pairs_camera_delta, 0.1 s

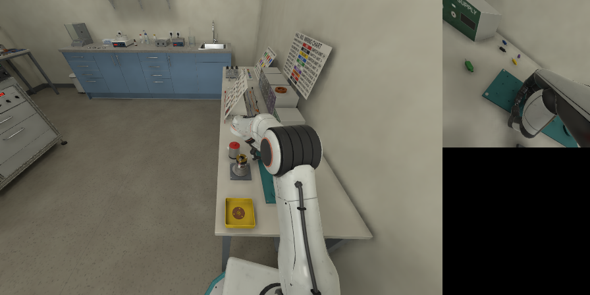R 234 73 921, 4 73 68, 100 -1 -5, 0, tips 25 50 154, 26 78 156, 9 62 101, -14 57 90, -30 56 81. Camera 682, 0 -73 -68

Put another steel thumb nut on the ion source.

position x=-1 y=-5 z=-5 grip=+1 thumb thumb_x=+1 thumb_y=+7 thumb_z=-2 index index_x=+1 index_y=-6 index_z=-2 middle middle_x=+0 middle_y=+0 middle_z=-4 ring ring_x=+0 ring_y=+0 ring_z=-4 little little_x=+1 little_y=+1 little_z=-3
